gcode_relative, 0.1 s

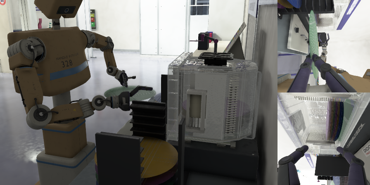R 532 -67 1047, 89 46 0, 0 0 -100, 79, tips 0 -51 146, 0 44 147. L 269 309 1020, 51 -86 6, -3 5 100, 0, tips 0 -25 142, 0 -36 158. Base. Camera 885 -1255 1455, -31 91 -29, 95 32 -2

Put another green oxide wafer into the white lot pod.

T1 G91 G1 X-16.2 Y-16.0 Z-6.2 A-0.1 B0.2 C0.6 S63.5
T1 M100 (thumb) 0.0 2.9 0.0
T2 G91 G1 X9.4 Y-20.9 Z8.5 A-0.1 B0.2 C-0.4 S0.0
